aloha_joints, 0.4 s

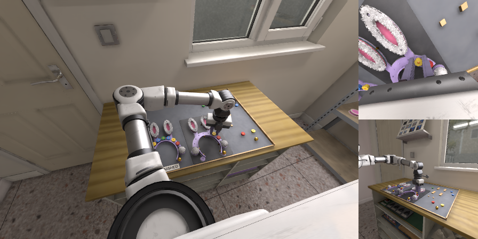R joints -14 95 98 113 88 81 106, 578 -306 35, 0 0 -100, -41 -91 0, 20. Torso joints 608. Base. Camera 245 -21 596, 63 -17 -75, -26 -96 0
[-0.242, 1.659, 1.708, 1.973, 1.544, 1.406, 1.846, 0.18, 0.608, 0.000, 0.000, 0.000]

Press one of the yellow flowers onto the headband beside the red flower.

[-0.237, 1.642, 1.732, 1.965, 1.566, 1.391, 1.848, 0.00, 0.608, 0.000, 0.000, 0.000]
